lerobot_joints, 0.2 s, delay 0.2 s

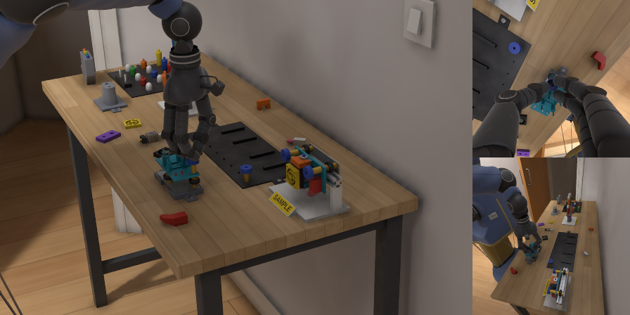R joints 139 38 -124 120 -71 31 -55, 639 -212 99, 0 0 -100, -76 -65 0, 4, tips 0 -14 177, 15 13 178, -15 13 178. Torso joints 404. Base. Camera 450 -1667 759, 17 89 -42, 98 -21 -5
{"j1.pos": 139.1, "j2.pos": 38.4, "j3.pos": -123.8, "j4.pos": 120.2, "j5.pos": -71.4, "j6.pos": 31.1, "j7.pos": -55.1, "grip.pos": 3, "thumb_x.pos": 0.0, "thumb_y.pos": -14.0, "thumb_z.pos": 176.7, "index_x.pos": 15.2, "index_y.pos": 12.6, "index_z.pos": 177.8, "middle_x.pos": -15.2, "middle_y.pos": 13.2, "middle_z.pos": 178.1, "t1.pos": 404.4, "forward.pos": 0.0, "left.pos": 0.0, "turn_left.pos": 0.0}

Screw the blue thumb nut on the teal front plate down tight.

{"j1.pos": 137.6, "j2.pos": 39.0, "j3.pos": -122.1, "j4.pos": 119.8, "j5.pos": -73.0, "j6.pos": 30.8, "j7.pos": -23.3, "grip.pos": 3, "thumb_x.pos": 0.0, "thumb_y.pos": -14.2, "thumb_z.pos": 176.8, "index_x.pos": 15.2, "index_y.pos": 13.1, "index_z.pos": 178.5, "middle_x.pos": -15.2, "middle_y.pos": 12.7, "middle_z.pos": 178.3, "t1.pos": 403.0, "forward.pos": -0.1, "left.pos": 0.2, "turn_left.pos": 0.0}
